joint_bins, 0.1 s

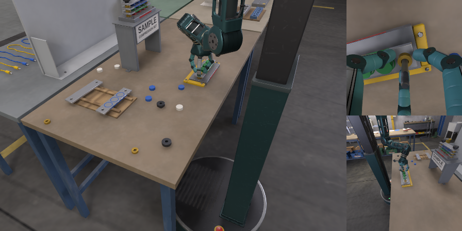R joints 38 -11 101 -40 -95 -84, 209 -192 854, 0 0 -100, 72 70 0, 32, tips 0 -24 153, 21 12 152, -21 12 153. Torso joints 828. Base. Camera -138 763 1442, 35 -68 -65, -89 -45 -2

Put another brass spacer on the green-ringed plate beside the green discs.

127 127 138 128 121 123 55 128 128 128 128 128 128 128 128 128 128 128 128 128
